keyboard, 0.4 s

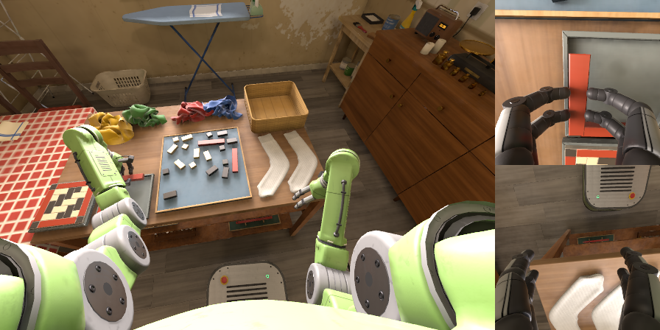R 260 674 277, 0 100 0, -100 0 -8, 126, tips 18 -74 147, 18 74 147, -18 74 147, -18 -74 147. L -517 697 388, 0 100 0, 16 0 -99, 20, tips 18 19 130, 18 -17 130, -18 -18 130, -18 18 131. Base. Camera 745, 0 84 55, 100 0 0

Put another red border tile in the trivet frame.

L> f16 s1 k1 x15
